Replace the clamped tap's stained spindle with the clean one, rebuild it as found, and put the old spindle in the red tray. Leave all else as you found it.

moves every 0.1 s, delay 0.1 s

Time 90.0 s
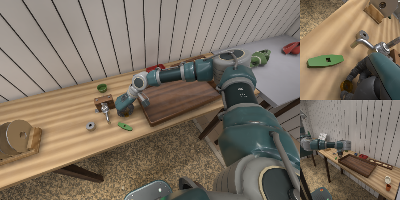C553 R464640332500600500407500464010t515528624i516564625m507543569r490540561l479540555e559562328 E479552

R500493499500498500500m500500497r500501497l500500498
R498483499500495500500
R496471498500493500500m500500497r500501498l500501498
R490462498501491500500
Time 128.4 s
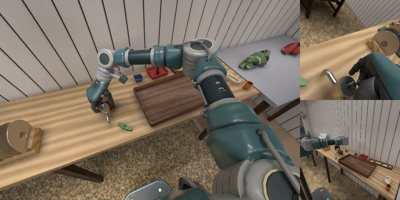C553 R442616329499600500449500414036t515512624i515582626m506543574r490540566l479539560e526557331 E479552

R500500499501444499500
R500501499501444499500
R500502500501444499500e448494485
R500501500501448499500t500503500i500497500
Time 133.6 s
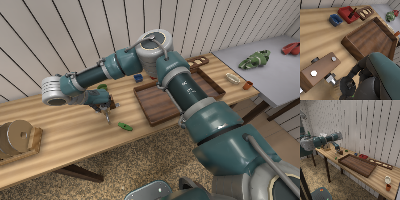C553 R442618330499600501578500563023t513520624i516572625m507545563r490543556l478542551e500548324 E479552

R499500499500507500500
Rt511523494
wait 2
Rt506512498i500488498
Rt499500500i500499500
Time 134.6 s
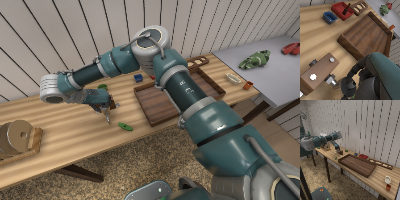C553 R442617330499600501581500558028t511517624i516575626m507545563r490543556l478542551e499546323 E479552

Rt501493500i499508499m500499504r500499504l501498502
Rt502494500i499508499m500498507l500499503
R500501498t503496500i499505499m500499508r500498507l501498505
Ri499501500m500500506r500500504l500499504
Rm500500505r500501503
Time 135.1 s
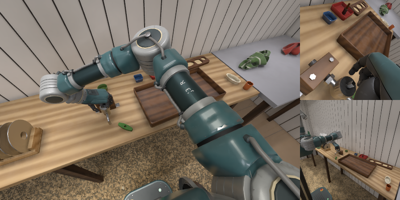C553 R442617330499600501581500558036t514512624i515582625m507543570r490541562l478540555e499546323 E479552

Rt501500500r500500502l500500502
hold
Rl501500502
R500498499r500499501
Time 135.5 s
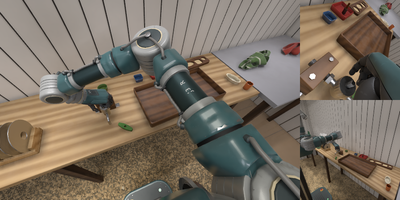C553 R442617329499600501581500558036t515511624i515582625m507543574r490541564l478539558e499546323 E479552

R500495499
R500487499r500499501e501482498
R500477498e500469495
R501470497r500500501e503467495
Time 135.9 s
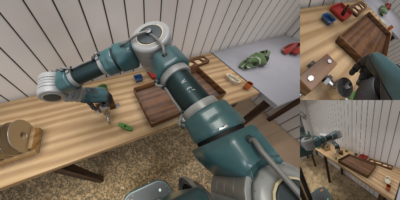C553 R442612329499600501581500558036t515511624i515582625m507543574r490540566l479539559e499540322 E479552

R503469496500498500500e506465494
R509482493499493500500t500505500i500495500e511468496
R518504488499487500500e517480501
R526524483500482499500t500505500i500495500e522495507
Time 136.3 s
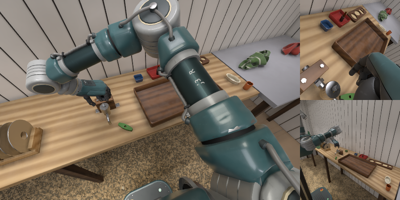C553 R446605327499600500575501566031t515515624i515578625m507543574r490540566l479540559e504530322 E479552

R531536480500479499500t500504500i500495500e524504510
R531540479500478499500t500503500e521506509
R530539479500479499500t500503500i500497500e520509509
R525533482500482499500i501497500e521516510
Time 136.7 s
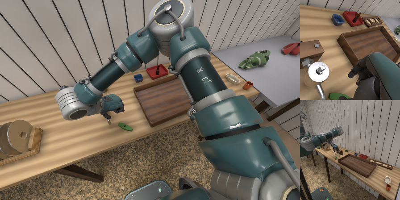C553 R460620319500600500551500586025t515519624i515574625m507543574r490540566l479540559e512534326 E479552

R517523487500488500500t500509499i501490499m500500498r500500498l500500499e518515508
R509513493500493500500t500501500i500499500m499500500r501500500l500499500e511507504
Ri500503500m500500501r500500501
R499502498r500500501
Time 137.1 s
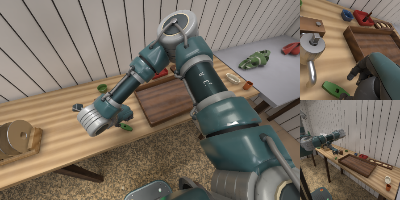C553 R465627315500600500540500592020t515522624i515571625m506543574r490540566l479539559e515540328 E479552

hold
R500501499
R500503499
R500507499e505504502
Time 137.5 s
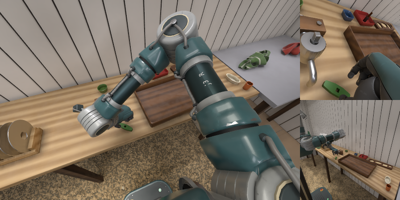C553 R465627315500600500540500592022t515521624i516573625m507543574r490540566l479539559e515540328 E479552

R500514499e505515503
R501521499e504520503
R501524499e504520503
R501524498e504522502
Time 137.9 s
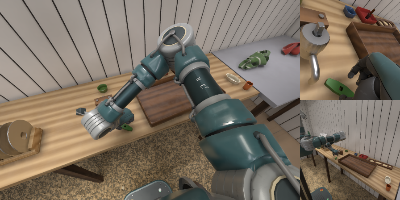C553 R465635315500600500540500592022t515521624i516573625m507543574r490540566l479539559e516550329 E479552

R500520498t500504500i500496500e505519502
R500513499e503509501
R500506499t500501500i500499500e502500500
Rt500504500i500497500m500500499r500500499e502497500
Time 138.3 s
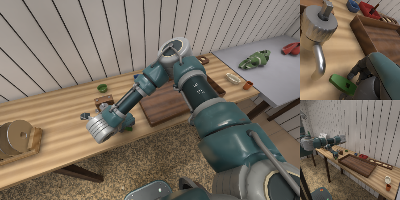C553 R465640315500600500540500592018t515524624i516570625m507543574r490540566l479539559e517556330 E479552

R499501499t500501500i500499500m499500500r499500500
Rt500503499i500496499m500500499r500500499
Rt499501500i499499500m500500501r500500501
Rt499503500i499497500
Rt500502501
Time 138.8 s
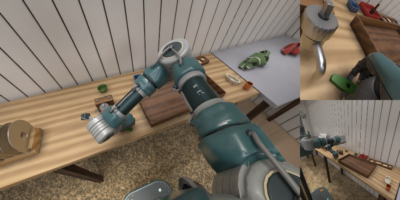C553 R465640315500600500540500592013t515527624i515567625m506543575r490540566l479539559e517557330 E479552

Rt500503500i500496500
Rt500504500i500496500
Rt500504500i500496500
Rt501503499i501497499m500500499r500500499
Rt501508498i501492498m500500497r500500497l500501498
Rt501513496i502487496l501500497
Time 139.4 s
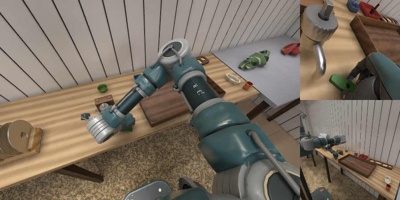C553 R465640315500600500540500592010t515529624i515565625m507543574r490540565l478539559e517557330 E479552

Rt501513496m500500497r500500497l501501497
Rt501514496i502487496m500500497r500500497l501501497
Rm500500497r500500497
Rm500500497r500500497l500500498
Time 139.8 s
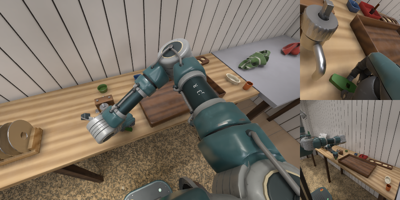C553 R465640315500600500540500592008t515530624i515564625m507543570r490540562l479540555e517557330 E479552

Rm500500497r500500497l500500498
hold
Rm500500497r500501497l500501498
hold
R499501499m500500497
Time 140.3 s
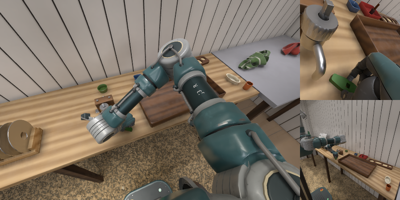C553 R465640315500600500540500592008t515530624i515564625m507543566r490540558l479541552e517557330 E479552

hold
Rm500501498r500501499l500501499
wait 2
R500495499500497500500m500501500r499502499
R499487499500493500500
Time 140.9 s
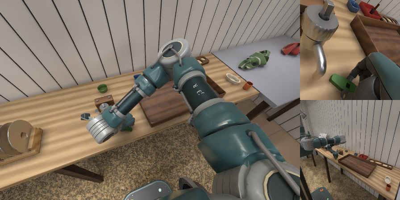C553 R465640315500600500540500592009t515530624i515564625m507544563r490542556l478542551e517556330 E479552

R497474501500487500500
R494462503500482499500e517460501
R488453506500478500500e519454498
R482450509500477500500e521454496
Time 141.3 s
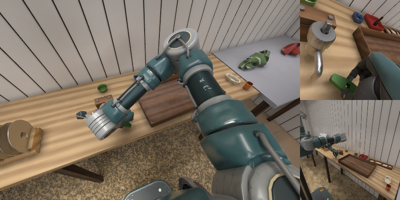C553 R463627316500600500519500598009t515530624i515564625m507545563r490543556l478542551e523543330 E479552

R478450512500477500500e520459494
R475453514500478500500e519465493
R469464518501478500500
R465478521501479500500
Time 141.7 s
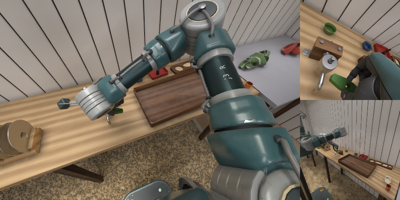C553 R454607322500600499486501599009t515530624i515564625m507545563r490543556l478542551e529530328 E479552

R468494519500483500500
R476505514500488500500
R487510506500494500500
R496509501
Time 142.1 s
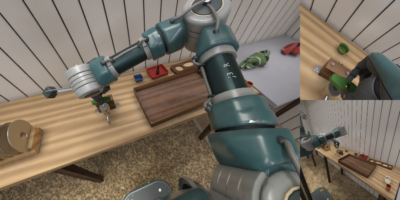C553 R442604329501600500464501593009t515530624i515564625m507545563r490543556l478542551e527532328 E479552

hold
R500503499
hold
hold
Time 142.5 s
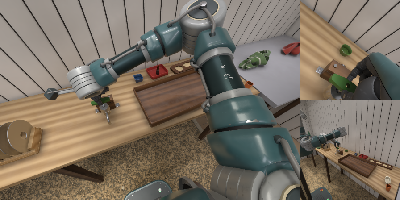C553 R441606329500600500464501593009t515530624i515564625m507545563r490543556l478542551e527533329 E479552

hold
R500503498501499500500
R500505498
R500506498501499501500
R500505499
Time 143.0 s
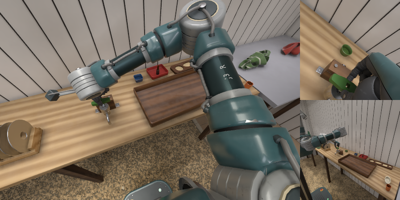C553 R441607329500600500463500593009t515530624i515564625m507545563r490543556l478542551e527534329 E479552

R500505499e502495499
R500506499500499500500
R499506498
R500506499
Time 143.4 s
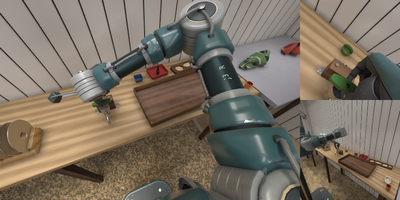C553 R442609329499600501462499592009t515530624i515564625m507545563r490543556l478542551e527535329 E479552

R499506499
R499507499
R499507499
R499506498
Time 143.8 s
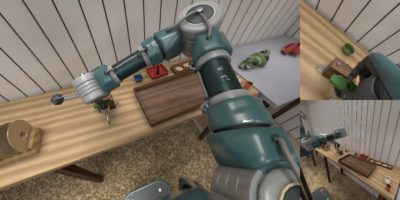C553 R442611329499600501462499592009t515530624i515564625m507545563r490543556l478542551e526536329 E479552

R499506498
R499506499
R499504499
hold
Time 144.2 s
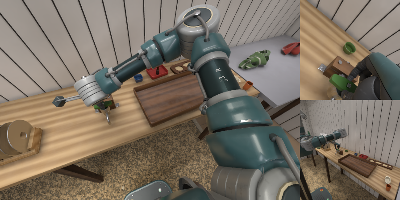C553 R442613329499600501462499592009t514530624i515564625m507545563r490543556l478542551e526537329 E479552

hold
Rt501507498i501493498
R499501499t500501500i500500501
Rt500499500i500501500
Rt500499500i500501500
Rt500498500i500502499
R500501498t500498500i500503500
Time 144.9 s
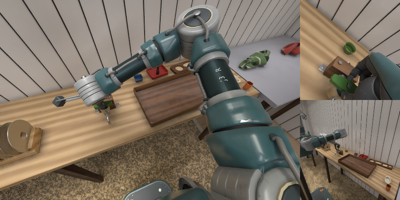C553 R442613329499600500462499592012t514528624i515566625m507545563r490543556l478542551e526537329 E479552

Rt501493500i500506500m500499504r500498504l500499503
Rm500499506r500499503
Ri500504500m500500506r500498507l501498506
R499500499m499500506r500500504l500499503
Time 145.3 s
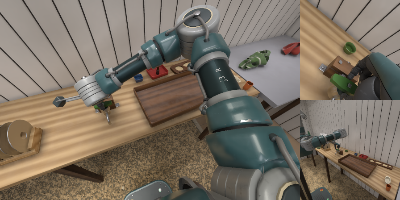C553 R442613329499600500462499592021t515522624i515571625m507544567r490542559l478541554e526537329 E479552

R499496499m499499505r500500504l500500503
R500490499m500500502r500500502l500500502
R501481498m500500502r500500502
R504474498r500500502e509478495
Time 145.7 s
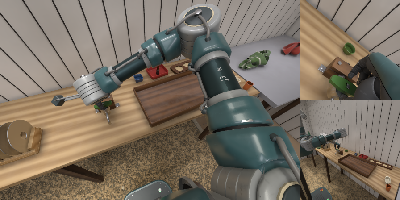C553 R442610329499600500462499592023t515521624i515573625m506544572r490541564l478540558e527535329 E479552

R513472496l501500501e518475494
R522472493t500497500i500503500m500500501r500499501
R533473491t500491500i500509500
R541475490t500486500i500514500l500499501
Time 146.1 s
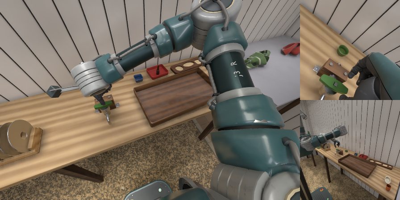C553 R449598328499600501462499592025t515519624i515575625m506544574r490541566l479540559e538527327 E479552

R542476489t500485500i500514500
R539478489e544483485
R529484491e534487487
R518490494
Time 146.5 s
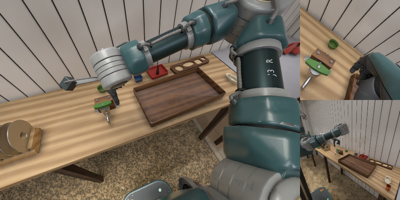C553 R466588324499600501462499592048t515504624i515590625m506544574r490540566l478539560e555522323 E479552

R508496497
hold
hold
R499501499
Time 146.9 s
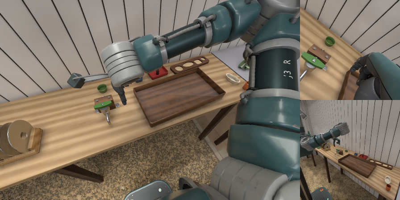C553 R469586323499600501462499592049t515502624i515590625m506544574r490540566l478539560e558523322 E479552

hold
hold
hold
hold
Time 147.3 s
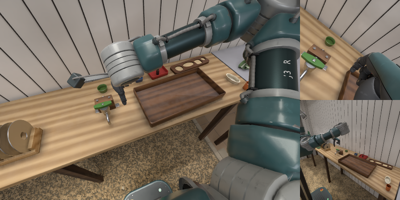C553 R469586323499600501462499592049t515502624i515590625m506544574r490540566l478539560e558523322 E479552

hold
hold
hold
